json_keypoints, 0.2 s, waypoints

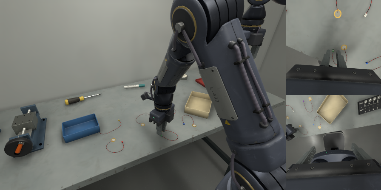R 377 -12 306, 0 0 -100, 0 -100 0, 110. L 411 271 32, -1 0 -100, 49 -87 -1, 18. Camera -35 505 521, 80 -28 -53, -33 -94 -2
{"right": {"points": [377.6, -11.5, 425.8, 377.4, 53.3, 305.7, 377.4, -76.7, 305.9]}, "left": {"points": [412.2, 270.8, 151.7, 420.8, 254.6, 31.5, 402.0, 288.0, 31.8]}}

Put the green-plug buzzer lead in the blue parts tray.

{"right": {"points": [377.3, -11.5, 425.8, 377.2, 53.4, 305.8, 377.2, -76.6, 305.9]}, "left": {"points": [411.7, 271.9, 146.3, 421.2, 254.9, 26.3, 401.8, 288.0, 26.2]}}
